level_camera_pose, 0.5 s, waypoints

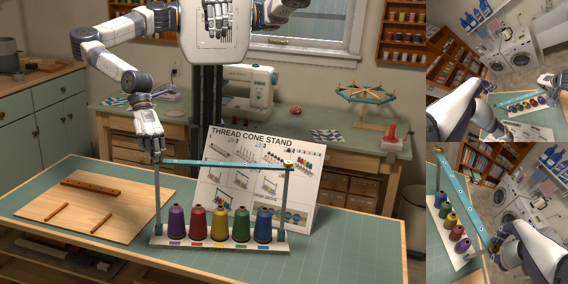R -158 549 1142, 0 100 0, 43 0 -90, 19, tips 14 30 124, 24 64 126, 6 63 125, -10 40 63, -21 40 57. L -2 205 1265, 0 100 0, -17 0 99, 96, tips 15 12 123, 21 -106 124, 4 -106 125, -13 -107 122, -28 -104 102. Base. Camera 840, 1 40 92, 100 -2 0
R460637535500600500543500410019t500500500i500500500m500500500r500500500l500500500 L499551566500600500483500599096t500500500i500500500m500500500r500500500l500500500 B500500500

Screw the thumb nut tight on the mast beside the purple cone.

R461637535500600500454500411004t504516495i498489498m500495498r500501495l500501497
